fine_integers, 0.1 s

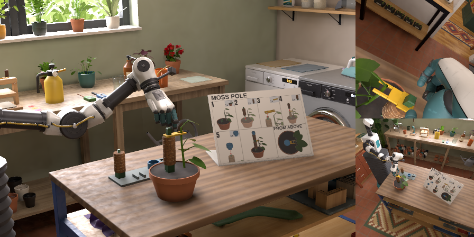R 568 -497 1110, 12 0 -99, -20 -98 -2, 25, tips 16 19 107, 16 75 108, 7 43 74, -10 41 64, -21 39 58. Base. Camera -529 -1811 1636, 63 73 -28, 75 -66 -2
56828,-49684,111016,-31083,3096,-1868,2522,1591,1880,10655,1625,7509,10751,650,4295,7375,-1007,4100,6386,-2111,3851,5786,0,0,0

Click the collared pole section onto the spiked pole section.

56829,-48710,114259,-31140,1632,-3157,2548,1571,1865,10634,1606,7583,10743,649,4308,7411,-1012,4085,6475,-2054,3864,5898,-3,3,0
